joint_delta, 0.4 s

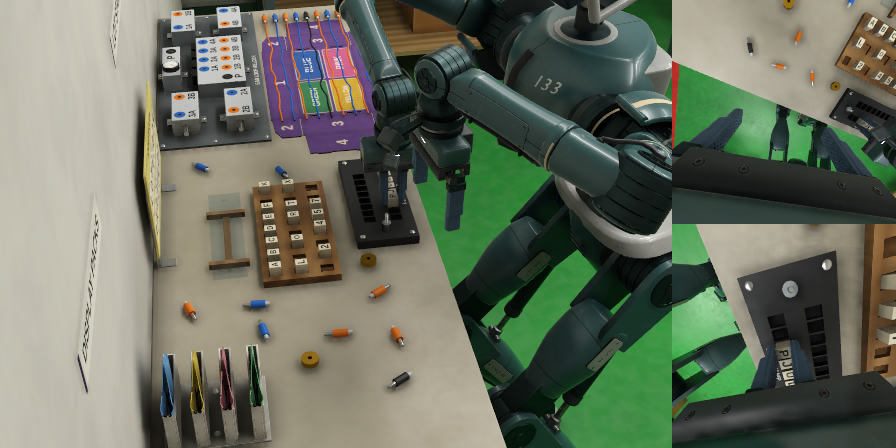R joints 115 28 -119 127 -81 64 12, 320 -88 38, 0 0 -100, 98 -19 0, 19. L joints 129 49 -101 115 -59 97 -115, 360 188 239, 0 0 -100, 0 -100 0, 110. Torso joints 289. Base. Camera 830 1209 1083, -23 -75 -62, -95 31 -2

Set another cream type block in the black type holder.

R496498497500494497503513 B500500500
